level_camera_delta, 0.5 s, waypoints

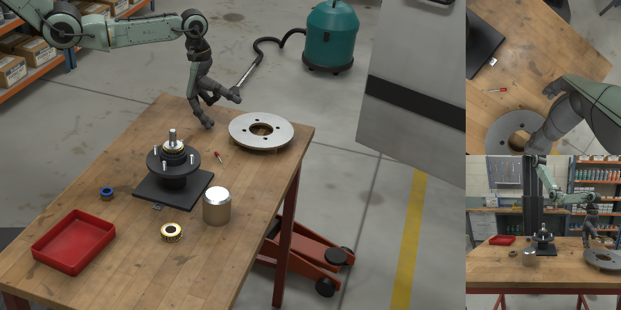R -2 825 1375, 72 64 -27, -60 76 23, 112, tips 19 -10 148, 31 123 150, 8 121 150, -14 47 89. Base. Camera 898, 2 58 81, 100 -4 0

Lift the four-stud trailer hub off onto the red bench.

R488497486506514499495t500503500i500492500m500497499r500500491 B500500500
